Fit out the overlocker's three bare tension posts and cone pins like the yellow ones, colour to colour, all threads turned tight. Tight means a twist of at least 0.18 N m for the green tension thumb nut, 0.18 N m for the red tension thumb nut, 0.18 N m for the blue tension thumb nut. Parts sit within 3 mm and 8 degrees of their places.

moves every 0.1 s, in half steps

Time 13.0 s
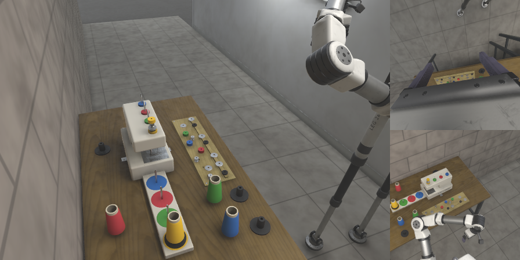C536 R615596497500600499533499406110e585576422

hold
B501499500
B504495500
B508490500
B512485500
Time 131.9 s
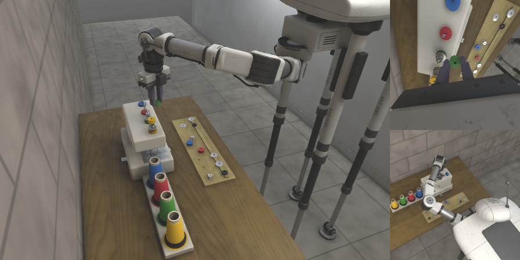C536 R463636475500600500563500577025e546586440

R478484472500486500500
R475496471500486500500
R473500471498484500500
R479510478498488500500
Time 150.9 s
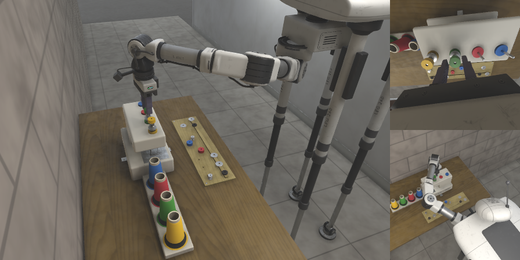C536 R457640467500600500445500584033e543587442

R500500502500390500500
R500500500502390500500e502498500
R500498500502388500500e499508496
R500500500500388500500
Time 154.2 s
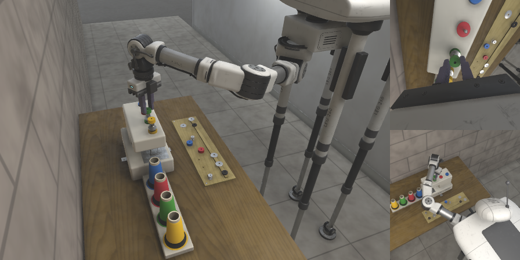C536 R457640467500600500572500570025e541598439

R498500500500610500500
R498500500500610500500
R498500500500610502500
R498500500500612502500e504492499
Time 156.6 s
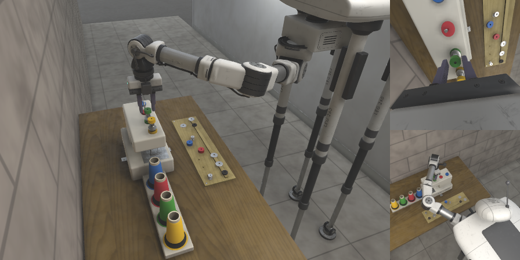C536 R457640467500600500592500539033e541596440

R500500500502390500500
R500500500500390500500
R500500500500388500500
R500500500500388500500
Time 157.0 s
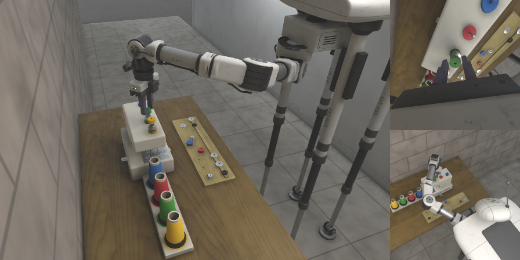C536 R456640467500600500534500594033e542592440

R500498500500390500500
R500500500502390500500
R500500500502390502500
R500500500500390500500
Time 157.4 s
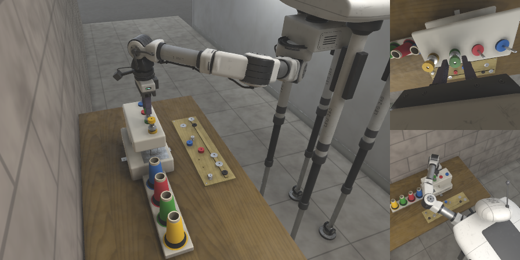C536 R457640467500600500454500589033e543589441

R500500500500390500500
R500500500500388500500
R500500500500388500500e500494502
R500498500502390500500e497508497
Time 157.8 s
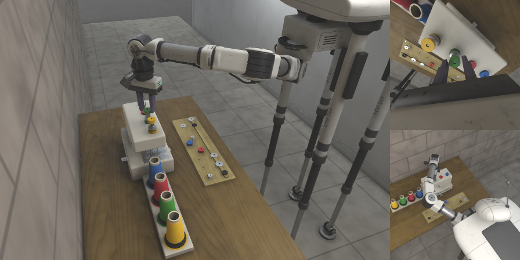C536 R457640467500600500404500527033e543585442

R500500500502390500500
R500500500500390500500e500500500
R500500502500390500500e500506498
R500502500500392500490
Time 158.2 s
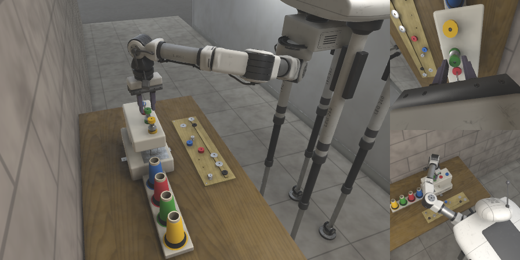C536 R457640467500600500415500448033e543586442

R500500498500408500500
R500498500500428500500
R500500500502460500500
R500500500500486500500
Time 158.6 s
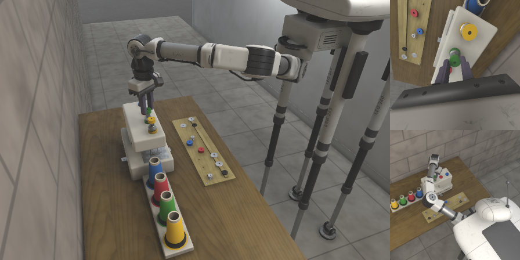C536 R457640467500600500444500417025e543583443

R500500500500498500500
hold
hold
hold
R500500500500528500500
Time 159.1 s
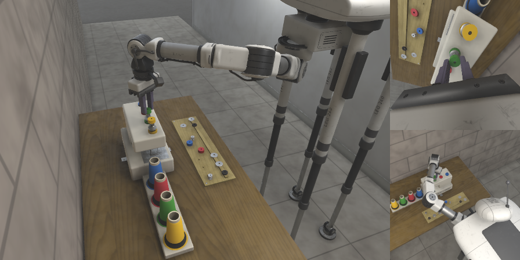C536 R457640467500600500443500418025e543583443

R500500500500558500500
R500500500500584500500
R500500498500600500500
R500500498500608500500
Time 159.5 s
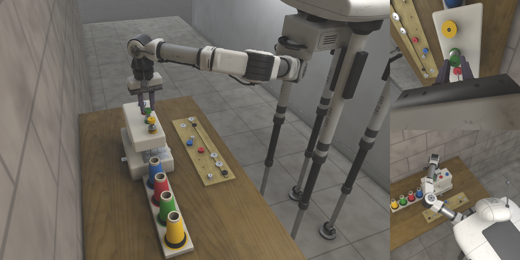C536 R457640467500600500405500470025e543586442

R500500498498610500500
R500500498498610500500
R498500498500610500500e497524495
R498500498500612500500
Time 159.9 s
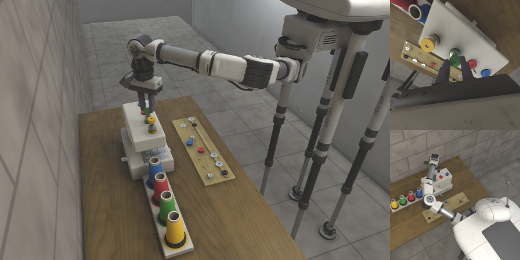C536 R457640467501600500413501549025e542591441

R498500498500612502500
R498502498500610502500
R498502498498610502500
R498500498498610502500
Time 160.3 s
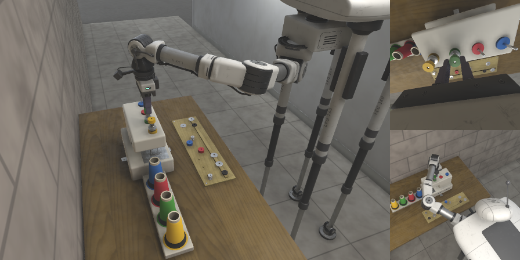C536 R457640467500600500477500597025e542594440

R498500498500610500500
R498502500500610500500
R498502500498612502500
R498502500498612502500
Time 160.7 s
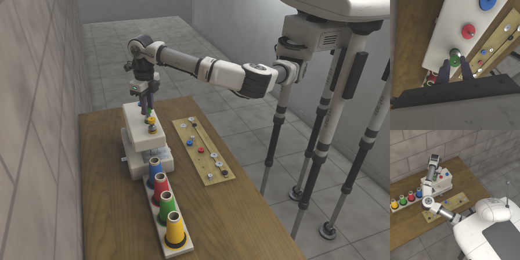C536 R457640467500600500556500583025e541597439

R498502500500610500500
R498502500500610500500
R498502500498612500500
R498502500498612500500
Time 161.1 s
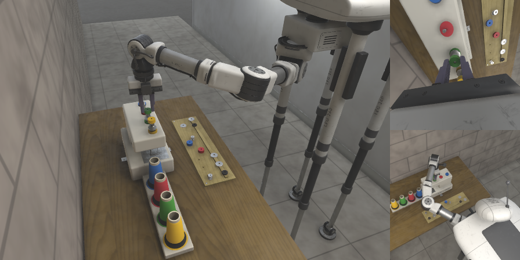C536 R457640467500600500599500515025e540599439

R498502500500610500500e502498500
R498502500500610500500
R498500500500610500500
R498502502500610500500
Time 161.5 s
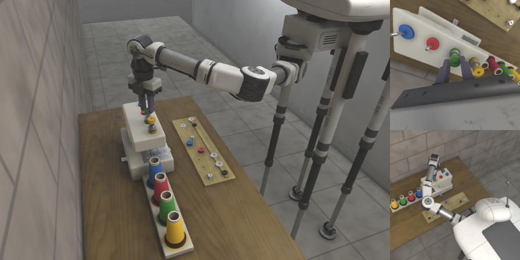C536 R457640467501600500579500439026e540600439

R500502500498612502500
R500500500500490500500
hold
hold
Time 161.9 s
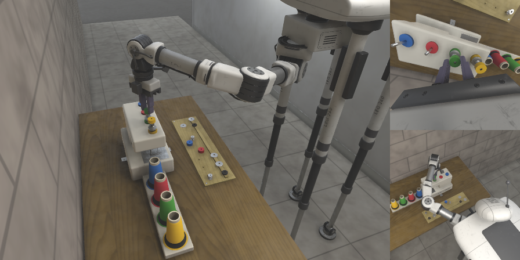C536 R457640467501600500575499434025e540600439

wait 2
R500500500500502500490
R500500500500506500490
R500500500500508500490
hold
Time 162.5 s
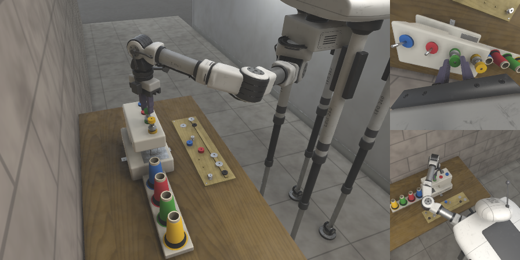C536 R457640467501600500574499433025e540600439

R500500500500506500500
hold
hold
hold
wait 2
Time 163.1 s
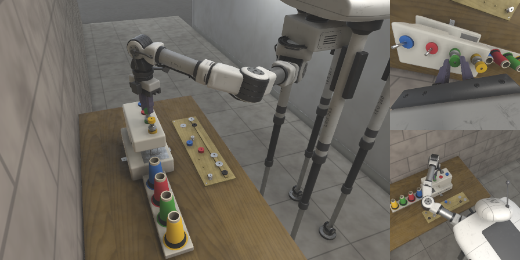C536 R457640467501600500573499431025e540600439

hold
R500500502
hold
hold
R500500502500502500510
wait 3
